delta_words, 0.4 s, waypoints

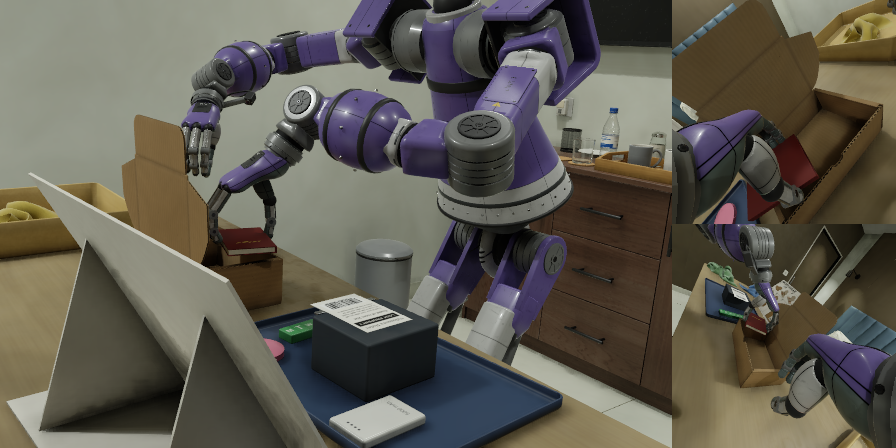R -245 250 1354, -1 97 -24, -5 -24 -97, 30, tips 15 25 124, 21 69 125, 4 69 126, -12 70 122. L -139 304 1108, 0 100 0, 95 0 31, 71, tips 15 -5 124, 21 -91 125, 4 -91 125, -13 -90 121. Base. Camera 417, 1 25 97, 100 -4 0

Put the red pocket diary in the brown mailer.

R right 0 tipaway 0 open 1t500500500r499501500 L left 89 up 1 away 84 ccw 17 close 15t500476498i500512500m500508500r500504500 B500500500
